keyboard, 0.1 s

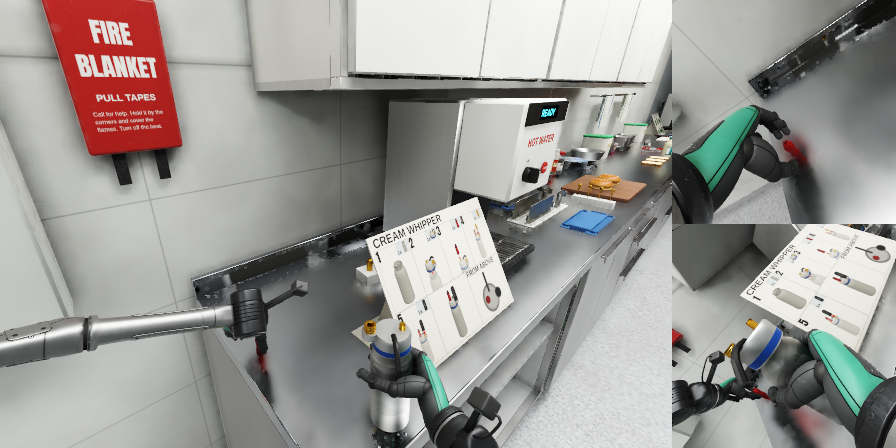R 58 421 408, -89 4 45, 45 -3 89, 36, tips 16 13 124, 21 69 124, 4 61 124, -12 65 120, -27 81 109. L -176 492 537, 7 98 21, 57 13 -81, 42, tips 15 -18 125, 24 -75 126, 6 -76 125, -10 -40 66, -21 -39 60. Base. Camera 535, 0 39 92, 100 1 0

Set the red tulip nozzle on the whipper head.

R> x15 L> f4 x11 thumb 0 1 0 middle 0 -2 0
